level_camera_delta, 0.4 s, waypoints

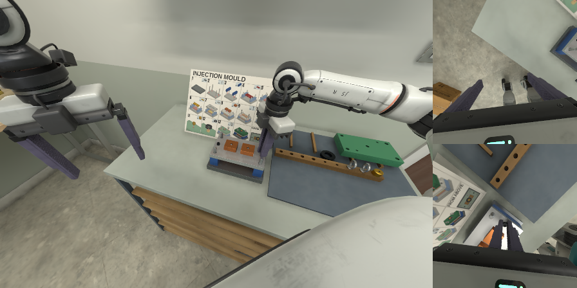R 168 388 355, -1 100 -1, 20 -1 -98, 12. L -250 266 209, 0 100 0, 92 0 40, 128. Base. Camera 489, 0 70 71, 100 0 0

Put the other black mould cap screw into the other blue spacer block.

R499500500500542499511 L500500500
